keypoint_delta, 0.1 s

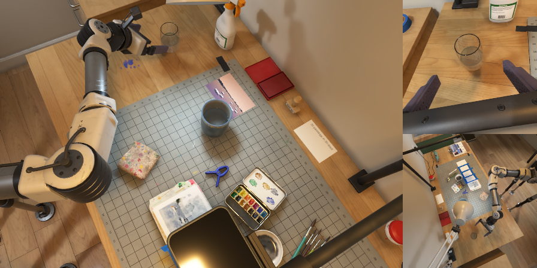R -123 696 620, 49 65 58, 75 1 -66, 110. Camera 798, 5 92 39, 100 -5 0

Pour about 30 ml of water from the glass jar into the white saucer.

R503505502498497502501495506
